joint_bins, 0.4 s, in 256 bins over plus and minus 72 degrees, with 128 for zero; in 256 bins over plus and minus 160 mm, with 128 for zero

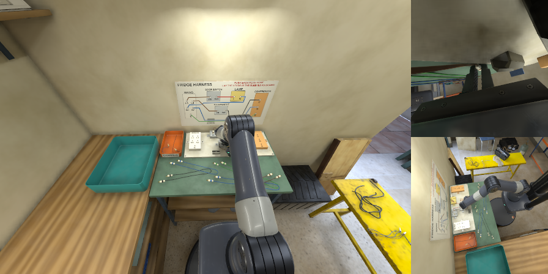R joints -6 71 59 -36 88 -36, 535 -85 15, -43 -64 -64, 83 -56 0, 10. Torso joints 480. Base. Head 0 45. Camera 23 154 728, 71 0 -71, 0 -100 0

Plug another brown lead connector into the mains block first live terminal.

130 118 129 138 129 126 0 128 128 128 128 128 128
